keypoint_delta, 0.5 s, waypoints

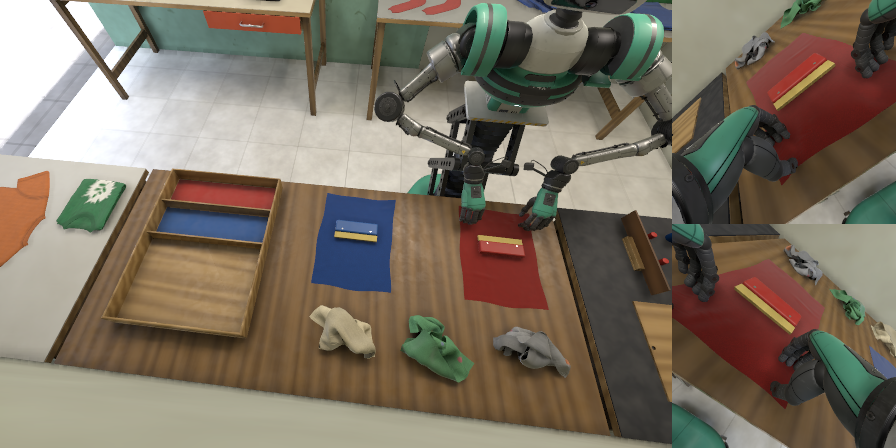R 501 946 559, 10 100 -1, 2 -2 -100, 34, tips 16 22 124, 21 71 125, 4 72 125, -13 70 122, -28 75 110. L 686 946 534, -9 100 0, 25 2 97, 33, tips 15 -22 124, 21 -69 126, 4 -72 125, -12 -71 122, -28 -74 109. Base. Camera 962, 1 88 48, 100 -1 0

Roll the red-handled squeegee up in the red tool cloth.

R500502495500500488499501517t499507500i500491500m500491500r500488500l501491500 L500502495494500482503501516t500493500i500512500m500510500r500512500l500509500 B500500500
